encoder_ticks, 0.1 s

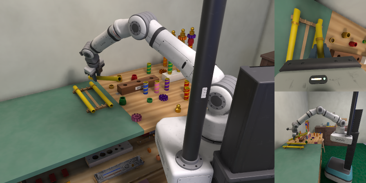R joints -43 59 66 151 -44 18, 651 452 896, 41 -8 -91, 63 -69 34, 21. Torso joints 531. Base. Camera -639 410 1547, 85 -13 -50, -14 -99 1
1556,2715,2804,3765,1549,2248,21,531,0,0,2048

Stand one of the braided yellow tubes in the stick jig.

1563,2705,2770,3785,1377,2068,15,531,0,0,2048
